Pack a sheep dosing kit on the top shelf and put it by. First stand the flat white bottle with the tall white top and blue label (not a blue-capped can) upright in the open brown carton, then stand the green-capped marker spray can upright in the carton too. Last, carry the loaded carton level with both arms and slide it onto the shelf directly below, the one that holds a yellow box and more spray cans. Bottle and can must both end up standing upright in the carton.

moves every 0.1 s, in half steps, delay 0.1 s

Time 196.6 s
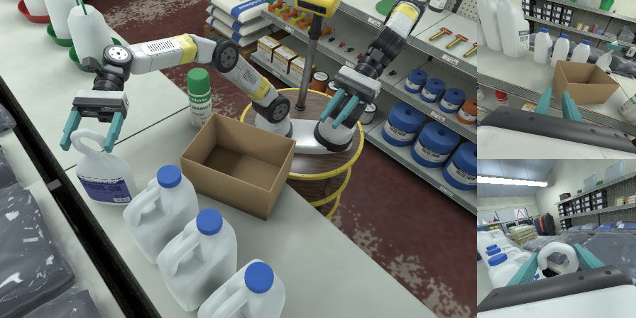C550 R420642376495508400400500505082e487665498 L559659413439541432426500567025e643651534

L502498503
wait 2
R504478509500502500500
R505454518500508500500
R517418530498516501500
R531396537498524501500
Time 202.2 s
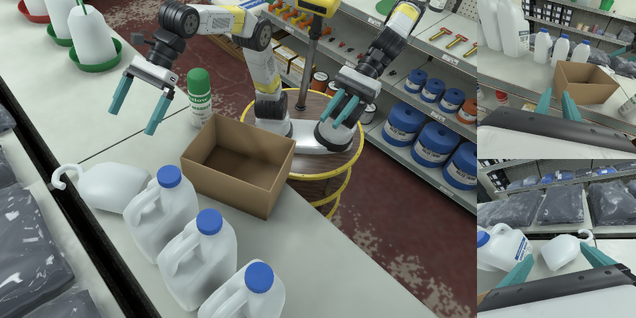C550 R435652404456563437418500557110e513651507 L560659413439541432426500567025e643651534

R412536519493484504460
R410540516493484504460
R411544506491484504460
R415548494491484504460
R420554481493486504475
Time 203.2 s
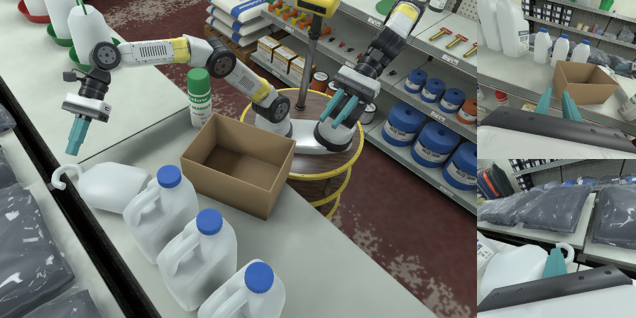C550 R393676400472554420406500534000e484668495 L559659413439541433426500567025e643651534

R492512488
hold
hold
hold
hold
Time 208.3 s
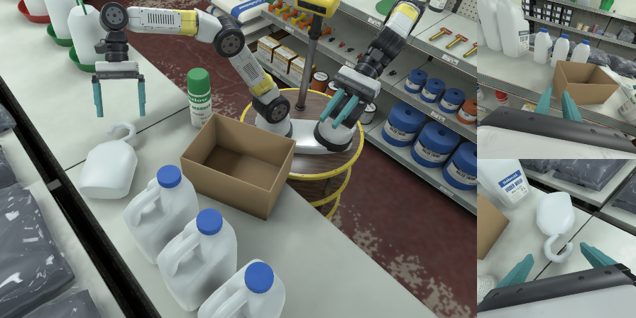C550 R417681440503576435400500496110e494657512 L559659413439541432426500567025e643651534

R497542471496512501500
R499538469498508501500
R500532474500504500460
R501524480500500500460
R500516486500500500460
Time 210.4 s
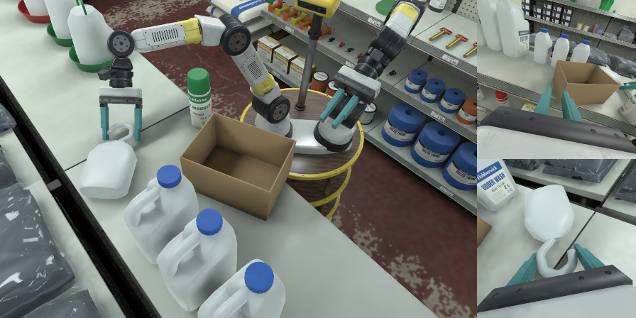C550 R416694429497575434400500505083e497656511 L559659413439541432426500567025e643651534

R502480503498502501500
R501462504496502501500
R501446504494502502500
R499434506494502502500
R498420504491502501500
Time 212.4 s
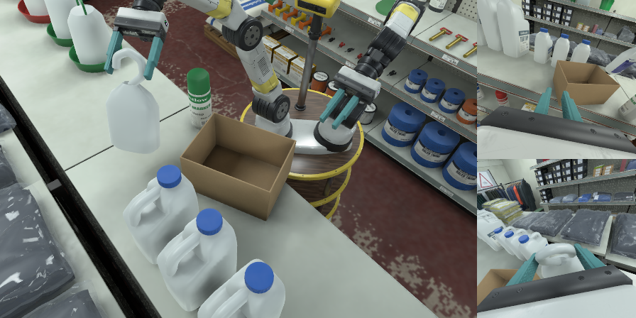C550 R440623415479545413403500524083e506652512 L559660413439542432426500567025e643651534

R567436482488510503500
R568444477488510503500
R569444474486508504500
R572448472486508504500
R574458471486508504500
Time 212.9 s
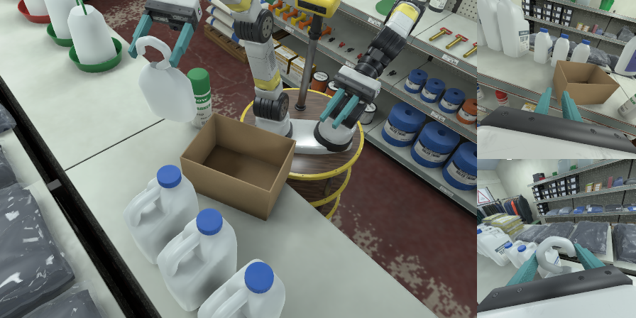C550 R456610409469536412405500533083e515649515 L559659413439541432426500567025e643651534

R578470466486508504500
R579478467488506503500
R578488463491504504500
R575500461492504503500
R572508457492504503500
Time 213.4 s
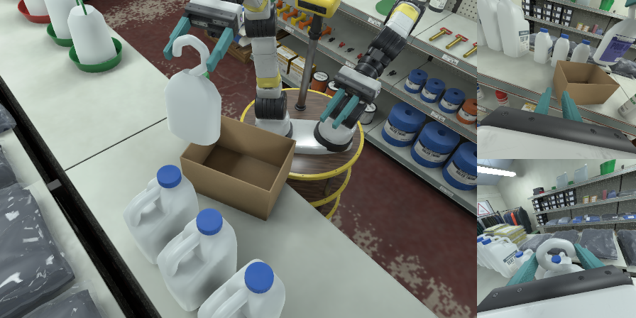C550 R478604398461525411408500540083e521648519 L559659413439541432426500567025e643651534

R568514458494504502500
R560518460497502502500
R546518468
R532512479498502501500
R518504491
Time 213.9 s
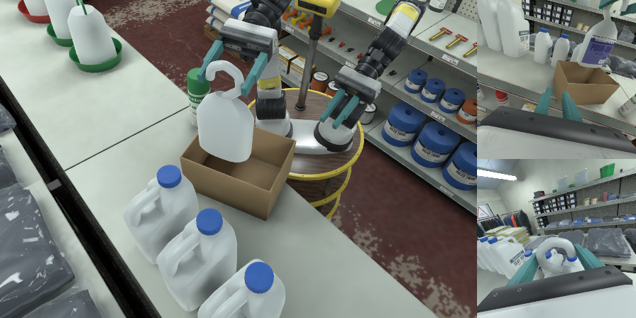C550 R494609386458522412410500543083e523647517 L560659413439541432426500567025e643651534

hold
hold
hold
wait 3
R501496504
hold
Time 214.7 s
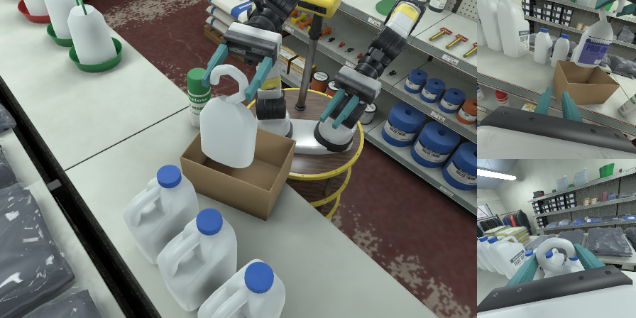C550 R495610385458522412410500543083e523647516 L560659413439541432426500567025e643651535

hold
R501494504
hold
R503506505
R507528507
R507556510500500500500
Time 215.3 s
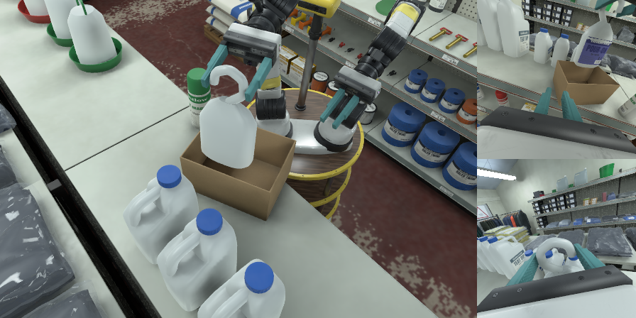C550 R495611385458522412410500543083e523647517 L560659413439541432426500567025e643651534

R505576508
R504586507
R503584505
R501574504
R501560504
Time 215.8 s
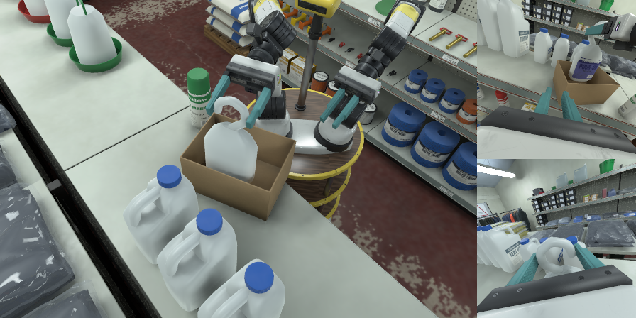C550 R496632386458522412410500543083e524647529 L560659413439541433426500567025e643651534

R502546506
R503532505
R502520503502500499527
hold
R501504502
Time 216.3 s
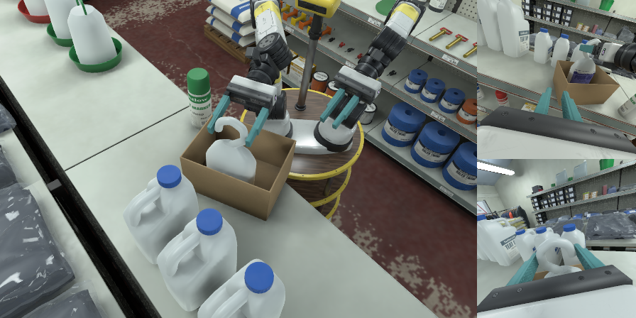C550 R496644386458522412410500543083e525647533 L560659413439541432426500567025e643651534

R502504499501500502500
hold
hold
hold
hold
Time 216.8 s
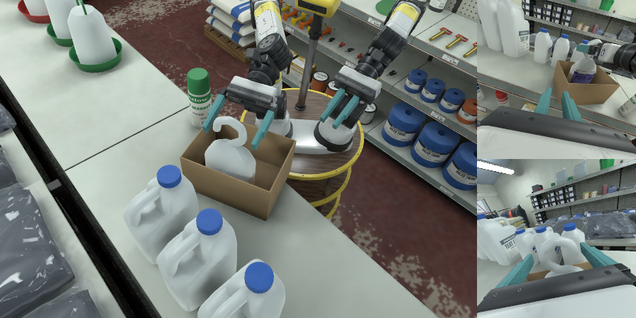C550 R496645386458522412410500543110e525647533 L560659413439541432426500567025e643651534

hold
R501498504
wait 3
R503496527
R505494554502502499500
R501490581503506498500
R493494595507512496490
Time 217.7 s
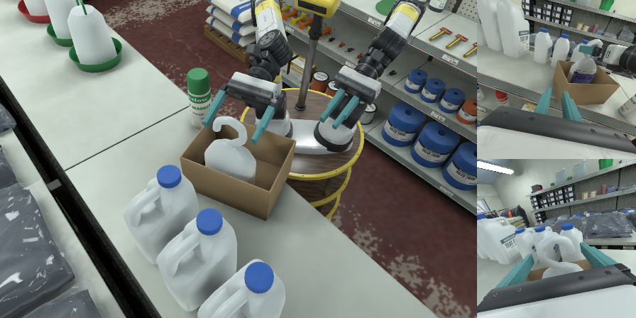C550 R496644392457523413410500544110e526647538 L560659413439541433426500567025e643651534

R484496606512518492500
R479500610515522490500
R476502609518526488500
R475502612520528487500
R478502612517526486500
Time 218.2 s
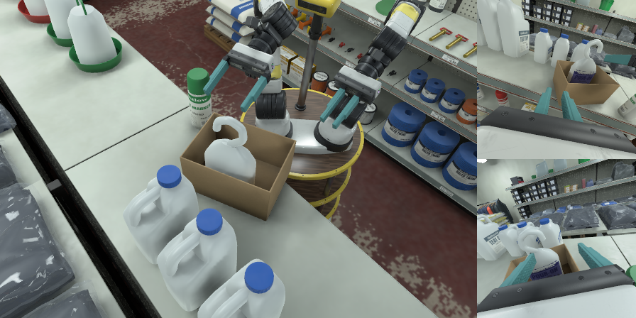C550 R493644417447533422417501556100e529650554 L560659413439541433426500567025e643651534

R483500612514522488500
R486502610512518490500e504516543
R486504607511516491500
R484508592509514492500
R482512574507512493500
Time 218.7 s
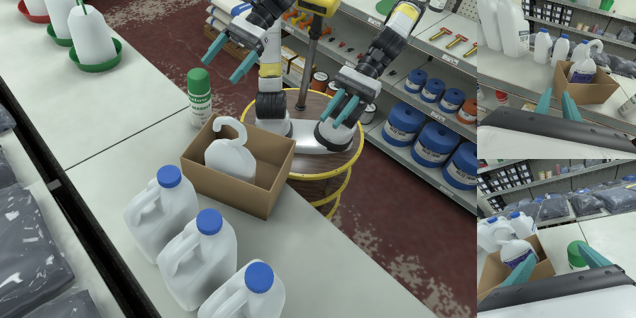C550 R488645449437550440431500573100e531654566 L560659413439541433426500567025e643651534

R480516546507510493500
R479516523506510494500
R487510509
R496504505502502499500
hold
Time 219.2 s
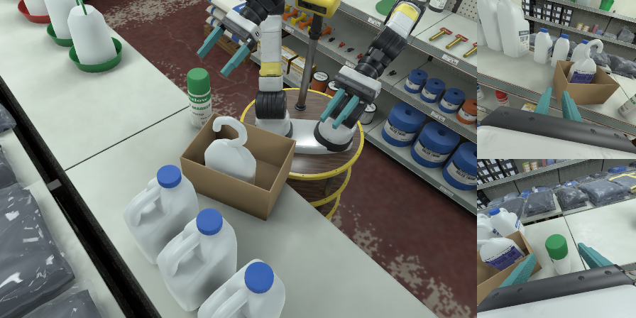C550 R483649459435556448438500578100e533656570 L560659413439541433426500567025e643651534

hold
R487510492
R474522479
R461532470
R458538468
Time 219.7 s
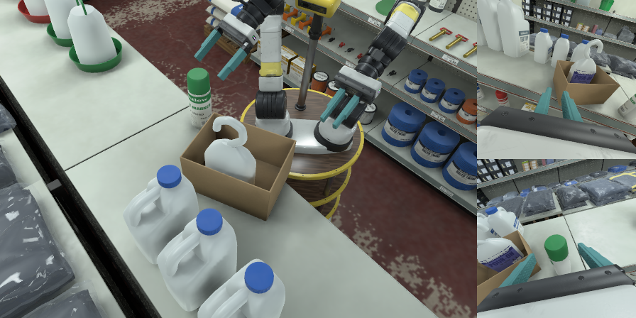C550 R480651457435556449438500578100e532655568 L560659413439541432426500567025e643651534

R459536470
R465530475499500498460
R475522483500500500460
R482516488500500500460
R491508494
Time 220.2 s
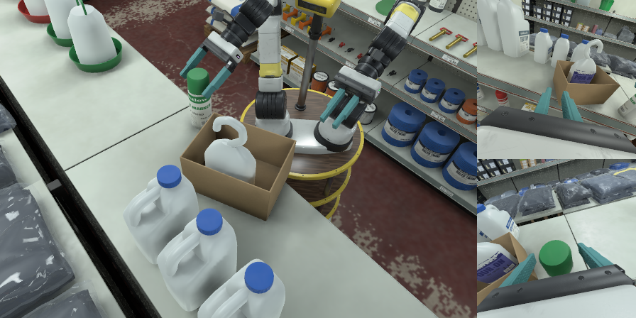C550 R470660449435557449438500578100e530654564 L560659413439541432426500567025e643651534

R498500501498500501460
R501498504498500501460
R501498504500500500490
R499498503500500500490
R501498502500500500490
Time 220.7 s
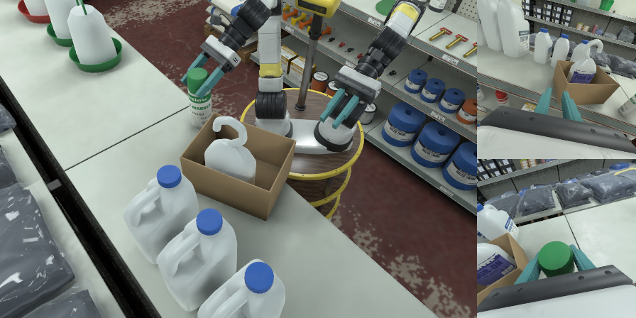C550 R468661448435557449438500578063e530653564 L560659413439541432426500567025e643651534

hold
hold
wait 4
R507476500500498500500
R514452496500494500500
R527430490500492500500
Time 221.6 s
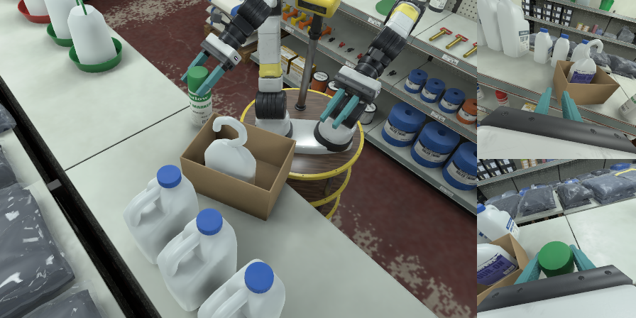C550 R469658448436557448437500578063e530653563 L560659413439541432426500567025e643651534

R540416484498488501500
R554410477498482501500
R560412470498478501500
R562414464498476501500
R560420456498474501500
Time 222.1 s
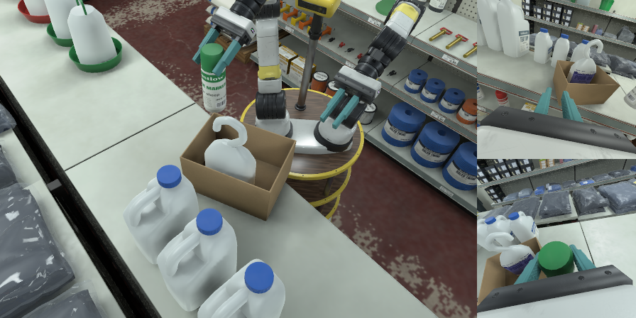C550 R482636441445557439426500567063e527650554 L560659413439541432426500567025e643651534

R554434440498470501500
R546452424498470501500
R540472412498470501500
R537486404498472501500
R533496409498476501500
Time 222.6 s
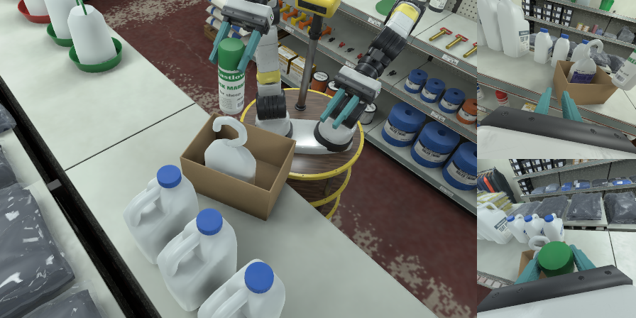C550 R495623420464557426410500544063e524647535 L560659413439541432426500567025e643651534

R528504419500480500500
R523504440499486498500
R516504459497492499500
R508502483
R503498498
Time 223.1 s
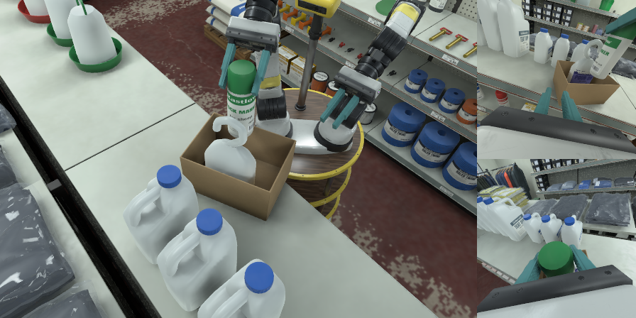C550 R501625402474556421405500531063e523647520 L560659413439541432426500567025e643651534

hold
hold
R499522503
R499548503
R501572504
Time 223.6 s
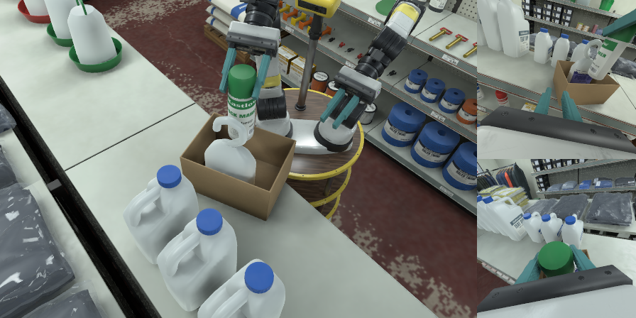C550 R501628402474556421405500531063e523647521 L560659413439541432426500567025e643651534

R502586506
R501590504
R501584504
R501572504503500501500
R502558506
